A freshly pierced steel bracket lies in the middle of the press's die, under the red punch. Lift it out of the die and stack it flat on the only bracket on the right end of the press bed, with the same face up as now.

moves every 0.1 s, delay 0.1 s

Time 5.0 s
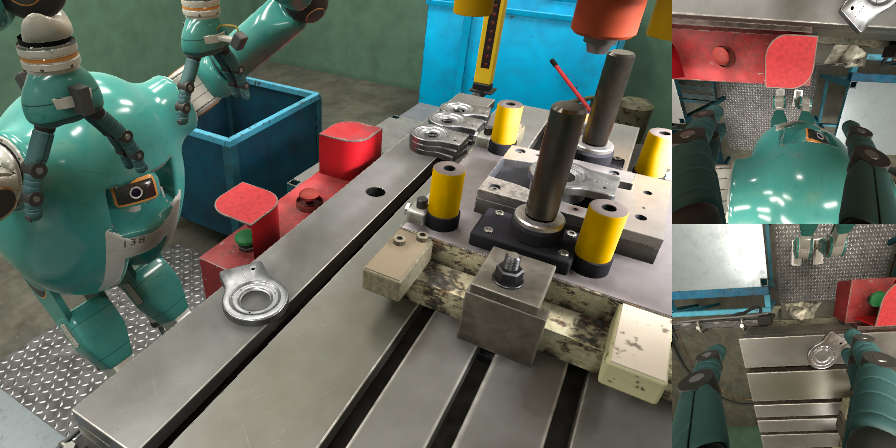C533 R421579395500600499552500586126t500425646i512574647m488574647e352546378 L446583470501600499448500414126t500575645i512426647m488426647e484548530

hold
L507500503499500498500
L518501509497500495500
L531501513496500491500
L543501514494500488500
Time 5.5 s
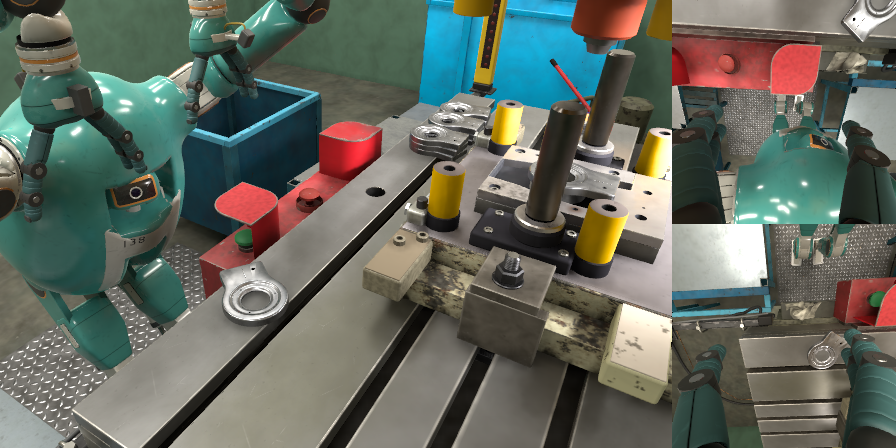C533 R421579394500600499552500586126t500425646i512574647m488574647e352546378 L451583473506600497448500414126t500575645i512426647m488426647e485549533

L549501512493500486500
L552500508494500485500e501510531
L552500504494500485500e496505531
L552500502493500485500e497507527
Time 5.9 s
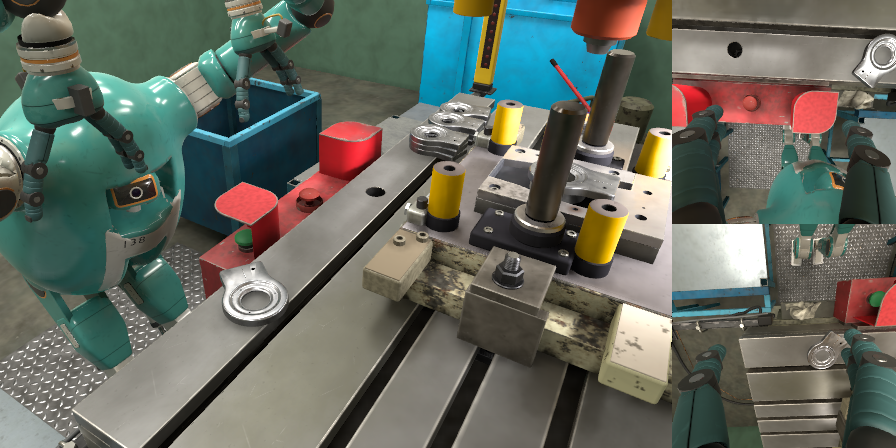C533 R422579395500600499552500586126t500425646i512574647m488574647e352546378 L473583476526596487448503415126t500575645i512426647m488426647e487554546

L553500499493500485500e501511522
L553501497493500485500
L553501495493500485500
L552501493493500485500
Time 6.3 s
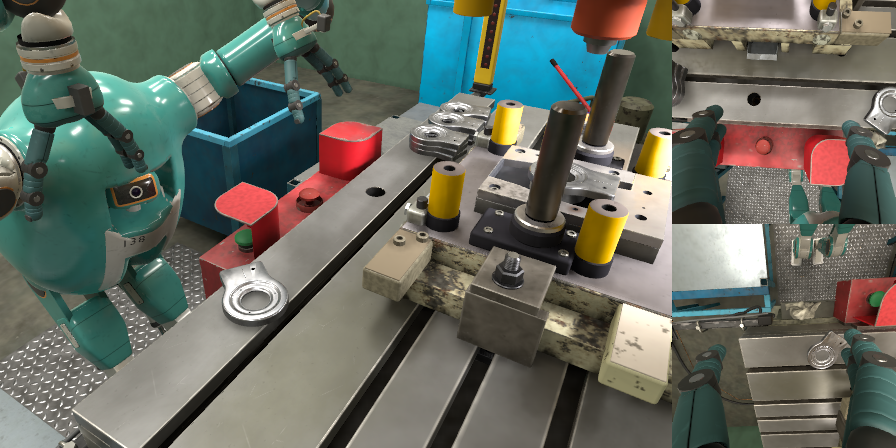C533 R422579395500600499552500586126t500425646i512574647m488574647e352545378 L497583475545586477448505414126t500575645i512426647m488426647e487559556

L552501491493500485500
L553501490492500485500
L552501488492500485500
L552502487493500485500
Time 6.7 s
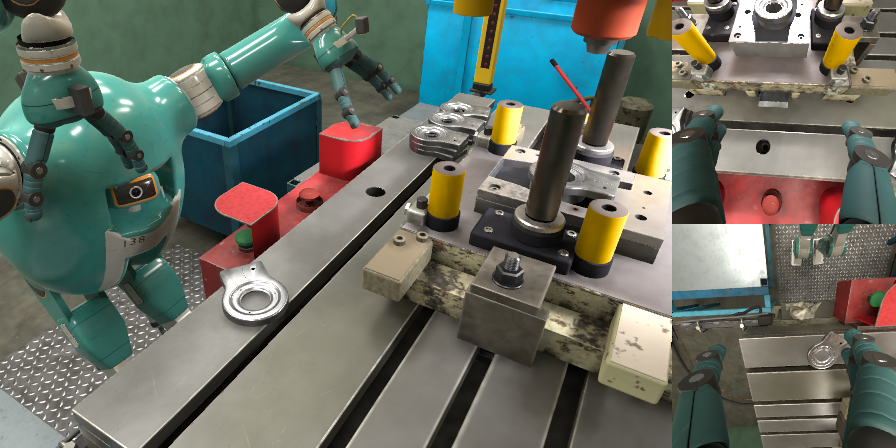C533 R421579395500600499552500586126t500425646i512574647m488574647e352545378 L520582471562572469449507414126t500575645i512426647m488426647e489565560

L552503486493500485500
L551503484492501485500
L551503483492500485500
L552504482492500485500e508512490
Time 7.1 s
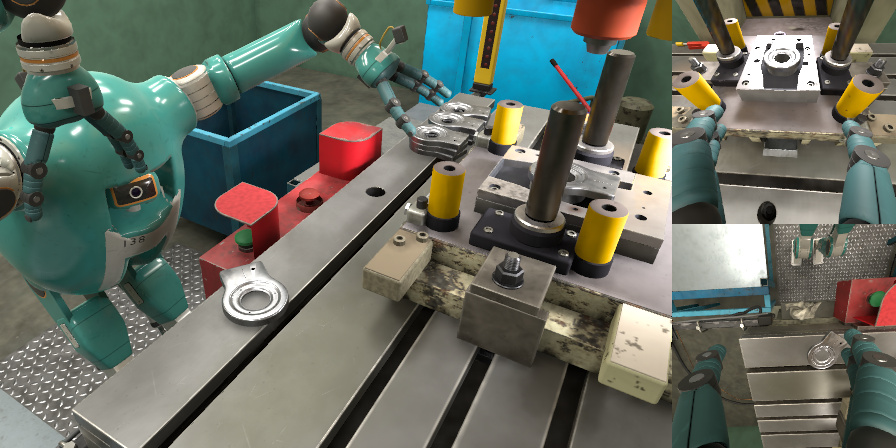C533 R421579395500600499552500586126t500425646i512574647m488574647e352545378 L542583465576553462450509414126t500575645i512426647m488426647e491571560

L551505480492500485500
L549505479493500485500
L544506478494501488500
L539506480496501493500
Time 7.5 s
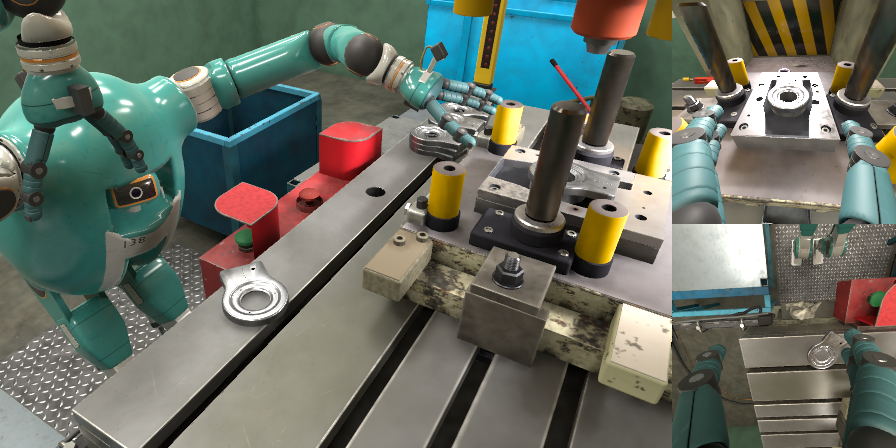C533 R421579395500600499552500586126t500425646i512574647m488574647e352546378 L564585456585532458452511413126t500575645i512426647m488426647e495577554

L530505483
L521503486
L512503491
L505502497
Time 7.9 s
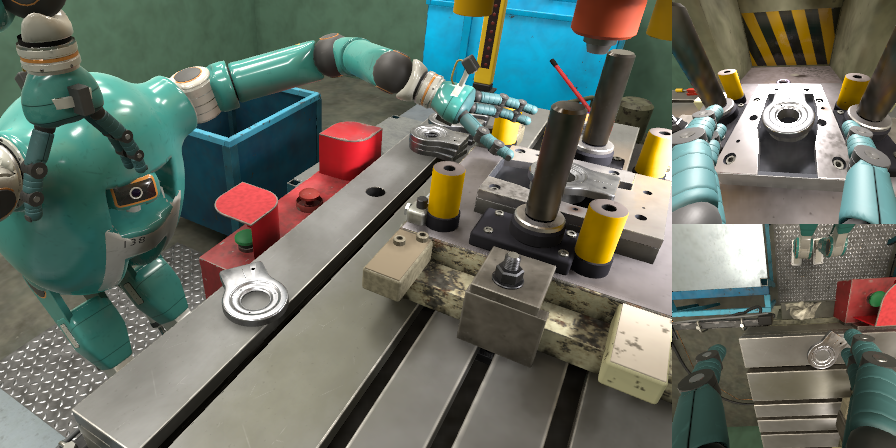C533 R421579395500600499552500586126t500425646i512574647m488574647e352546378 L575586450586528456452511413126t500575645i512426647m488426647e498581545

hold
L500499500
hold
L505503495
L513509489
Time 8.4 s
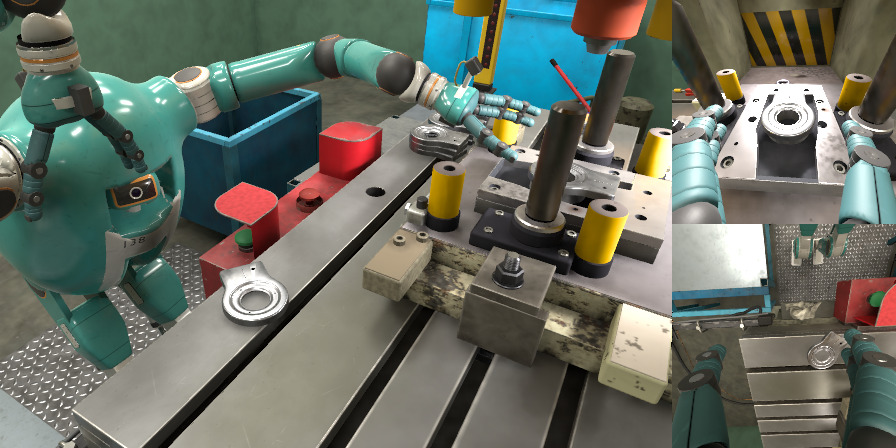C533 R421579395500600499552500586126t500425646i512574647m488574647e352546378 L576586449585528456452510413126t500575645i512426647m488426647e499581544

L521516483e504506477
L525520479e504508471
L523518481499500500500
L519517486
